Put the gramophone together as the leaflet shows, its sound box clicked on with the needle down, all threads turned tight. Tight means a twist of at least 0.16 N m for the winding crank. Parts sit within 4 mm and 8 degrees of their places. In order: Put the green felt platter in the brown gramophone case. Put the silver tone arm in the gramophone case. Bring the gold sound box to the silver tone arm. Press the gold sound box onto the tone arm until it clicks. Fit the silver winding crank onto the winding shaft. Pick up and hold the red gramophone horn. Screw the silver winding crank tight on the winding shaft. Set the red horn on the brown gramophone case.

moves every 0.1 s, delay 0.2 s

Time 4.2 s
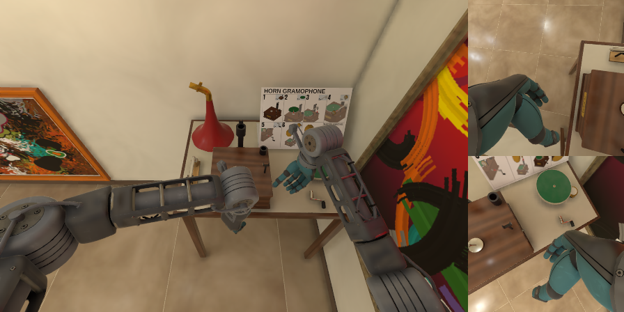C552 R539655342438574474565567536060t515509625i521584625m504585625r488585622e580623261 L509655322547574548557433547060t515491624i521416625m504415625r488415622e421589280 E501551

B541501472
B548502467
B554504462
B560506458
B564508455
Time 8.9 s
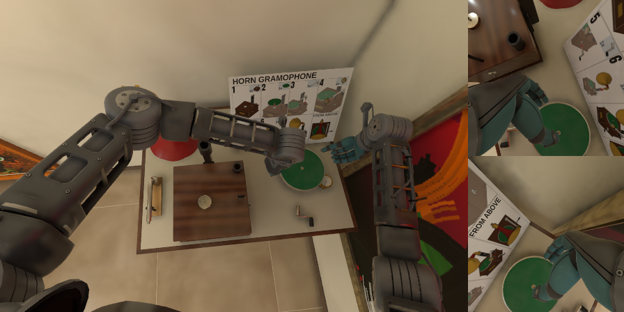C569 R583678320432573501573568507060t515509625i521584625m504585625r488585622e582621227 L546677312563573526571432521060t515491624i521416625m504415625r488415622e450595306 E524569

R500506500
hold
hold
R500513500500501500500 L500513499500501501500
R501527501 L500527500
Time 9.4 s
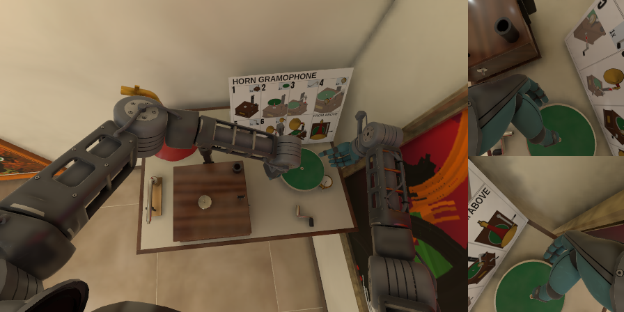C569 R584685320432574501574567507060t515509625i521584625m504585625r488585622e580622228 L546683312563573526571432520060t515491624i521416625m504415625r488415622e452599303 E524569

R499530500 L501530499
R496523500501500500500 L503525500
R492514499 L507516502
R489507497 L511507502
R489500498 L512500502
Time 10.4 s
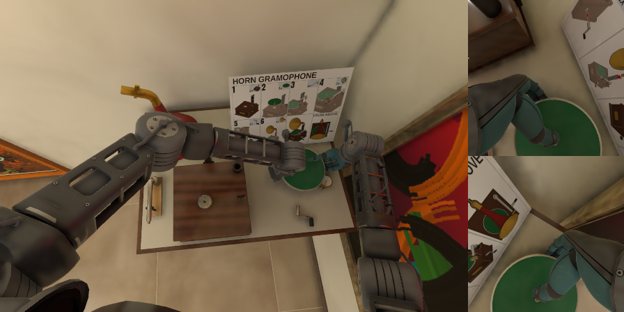C569 R578694319432574502574567507061t515509625i521586625m504585625r487586622e576625227 L552693313562574525572433520061t515491624i521414625m504415625r487414622e461604297 E524569

R500488500 L501489500i500502500
Ri500497500 Li500503500
Lr500502500
Rr500498499
R499499501i500496500 L501499500i500503500
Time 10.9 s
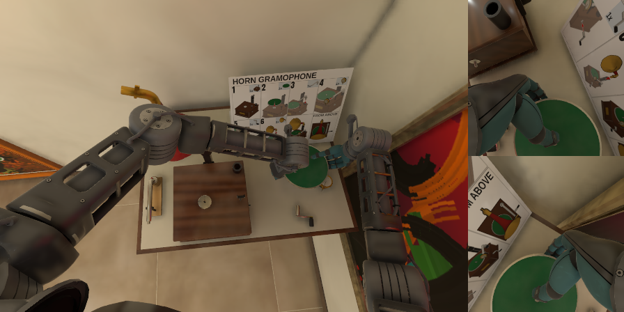C569 R579688319432574502573567507061t515509625i521586625m504585625r487586622e579625226 L552687313562574526571433520061t515491624i521414625m504415625r487414622e459601300 E524569

R499495500e500496500 L501495500r500503500e500494501
R500488500r500498500e500489500 L500488500i500504500e500487501
R501481501e500482500 L500480501e499481501
R500475501e501479500 L500475501i499504501e499478501
R500474500e501479499 L501474501e499477501
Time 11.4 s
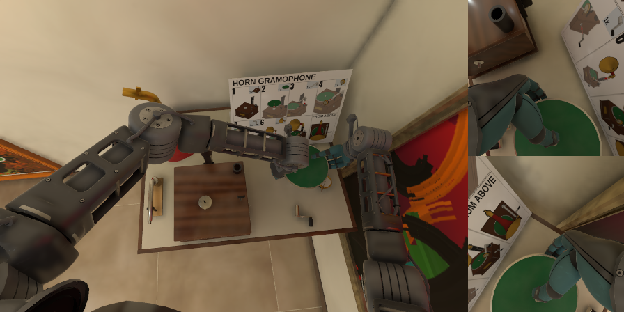C569 R578687317432573501573568507061t515509625i521584625m504585625r487585621e579624224 L551686310562574526571433520060t515491624i521416625m504415625r487415622e458600297 E524569

R500477500i499497501r500498501e500479499 L501477500e500478500
R500479500e500479500 L501479500e500479500
R499479500e500480500 L500479500i500502500e500479500
R500480500i500497500e500480500 L501480500e500480500
R500481500e500480500 L501481500r500501499e500480500
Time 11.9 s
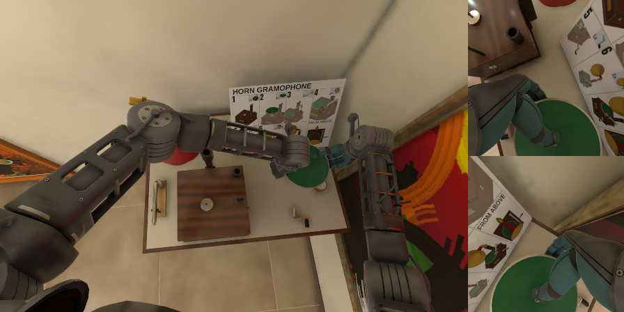C568 R579685321432574502573568507061t515509625i521584626m504585625r487585622e579625227 L552684315562574526571433520060t515491624i521416626m504415625r487416622e459600302 E524569

R500481500r500499500e500480500 L501481500i500502499e500481500
R499485500i500498499e499480501 L500485501e501482498
R499492500e498486501 L500492500e501489498
R500498500r500499499
L500500500r501501501
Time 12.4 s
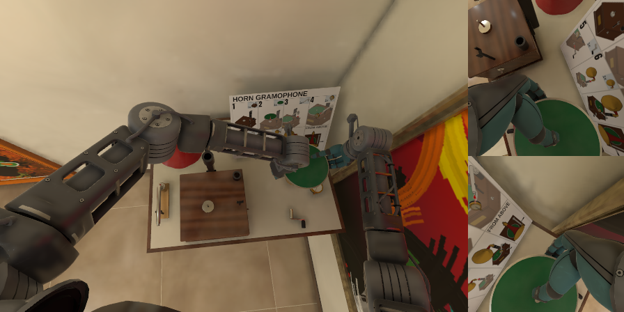C569 R576688322432573502573568507060t515509625i521583625m504585625r487584622e576626229 L549687316562574526571433520060t515491624i521417625m504415625r487415621e456601304 E524569

Li501501500
hold
Ri500499500 Lr500501500
R499499500 L499499500
R492495496500502500500r501500500 L492495498500501500500
R483490492500503500500 L483490495500503500500i499500500
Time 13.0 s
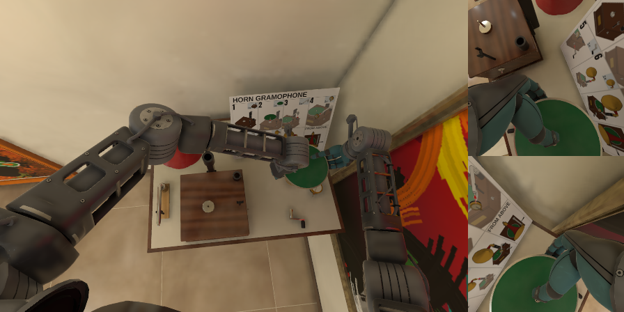C569 R576689322432573502573568507060t515509625i521583625m504585625r487584621e576626229 L549688316562574525571433520060t515491624i522416625m504415625r488415622e456602303 E524569

R471490486500505500500i500499501 L470490491500505500500
R462491482500507500500 L461491489500507500500r499501500
R456494478499508500500r500499501 L455493487499508500500
R455494478499508500500 L455493487499508500500
R454493479500507500500r499499500e495512479 L454494486500508500500i500501501
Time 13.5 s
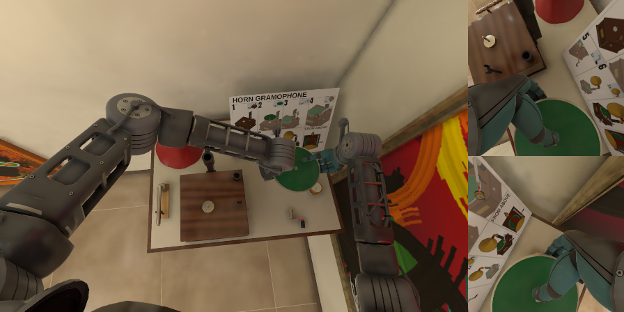C569 R564685316433573508574568501061t515509625i521584626m504585625r488585621e573632220 L537684312564574521572433514061t515491624i521416625m504415625r488415622e443599309 E524569

R454494478500507500500r499498500e497509481 L454494486500508500500
R455495477500508501500i501499499e489511482 L455494487500508500500
R453494478500508501500e487510485 L454494487500508501500r501501500
R453494479500508500500e491506489 L455494486499508501500i500502500
R454494479499508500500i500498500e494504492 L456494486499508500500
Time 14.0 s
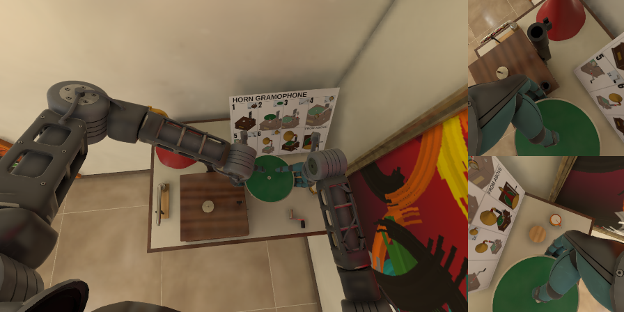C569 R540682305435574518573567490061t515509625i521584626m504585625r487585622e568640209 L512681305567573511573432503061t515491624i521415626m504415625r487415622e418594311 E524569

R453494478499508501500e494504494 L455494486500508500500i500503499
R453494477500508501500i499498500r501499499e492504496 L455494486500508500500
R453494478500508500500e491503498 L456494487500509500500
R453494479500507500500e483504498 L456494487500508500500r500502499
R456494480500507500500e477506496 L459494487500507500500
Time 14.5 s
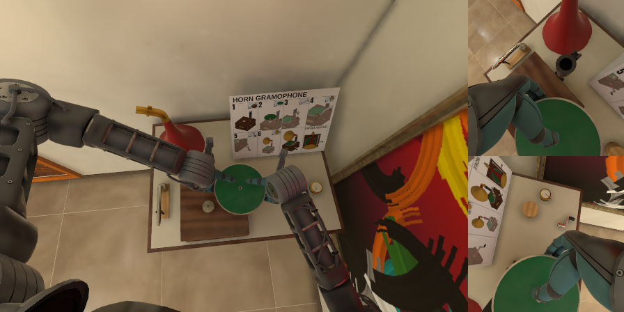C569 R512678292439574529570567478061t515509625i521584625m504585625r487585622e563643204 L485677296568573500573432491060t515491624i521416625m504415625r488415622e390586304 E524569

R461496481499507500500e476506495 L463495488500507500500
R468496485499506500500 L470496490500506500500
R474496488500504500500r500498500 L476496492500504500500
R485498493500502500500 L486498496500503501500r500500501
R495499498i500498501
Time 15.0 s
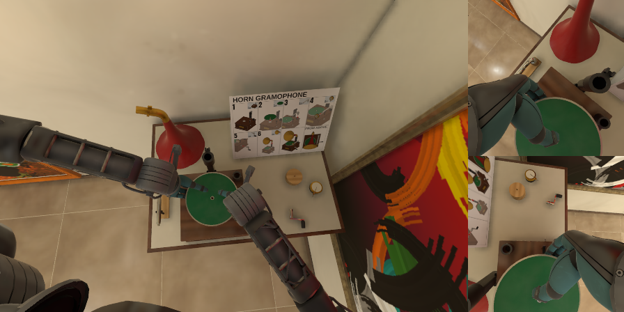C569 R492676283443574536568567469061t515509625i521585625m504585625r488585621e553645202 L467675290568573492571432482060t515491624i521416625m504415625r488416621e374580294 E524569

Rr500498501 Li500502501
hold
Lr499501500
Li500504500
R500503500i499497500 L500503499
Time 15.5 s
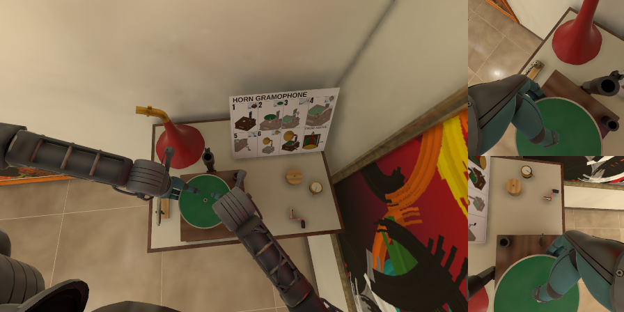C569 R489676281443574537567567468061t515509625i521585626m504585625r488585622e550646201 L463675289567574490571433480061t515491624i521415626m504415625r487415622e370579291 E524569

R499513499499500500500 L499513499499500500500
R499523498i500497499 L499523498498500499500
R499528499498500500500i500498499r500499499 L499528498r501501499
R499528499e501500498 L500529498499500500500e513510509
R499524499499500500500e502500499 L500525499
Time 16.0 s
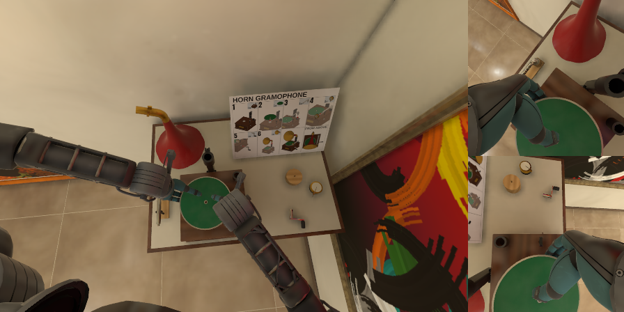C569 R488683280443574536567567468060t515509625i521583625m504585625r488585622e550646200 L463682288568573489570432481060t515491624i521416626m504415625r487415622e372581292 E524569

R500520499i500499500 L500520500499500500500
R500515499 L499515500
R500512500 L499512500
R501510501 L500510500i500502499r500500501
R500508500 L500508500
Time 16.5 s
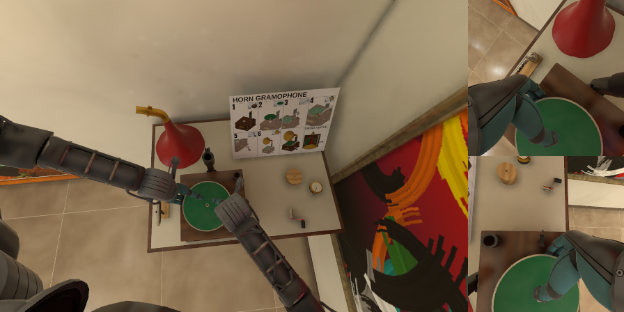C569 R488695280443575535567566467060t515509625i521584625m504585625r488585621e550646198 L463694288568572488570431482060t515491624i521416626m504415625r488416621e377587295 E524569

R500504500 L500504501
hold
hold
R504499499i500500501r500499501 L496500501
R508499498 L492499502
R510500497 L490499503i499501501
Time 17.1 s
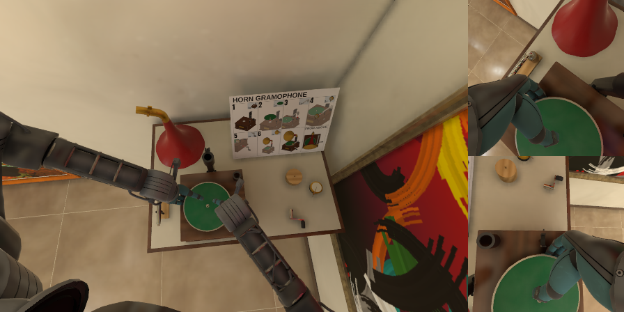C569 R488697280443575535567566467060t515509625i521584625m504585625r488585621e550646198 L463696288568572488570431482060t515491624i521417625m504415625r488415622e378588296 E524569

R510498497r500498500 L490497503
R509490497m500499500 L491490503i499501501m500501500
R508483497r500500499e508499500 L492483502i500499500
R506478498i500501499e507499502 L494478502
R504478499e504499503 L496478501
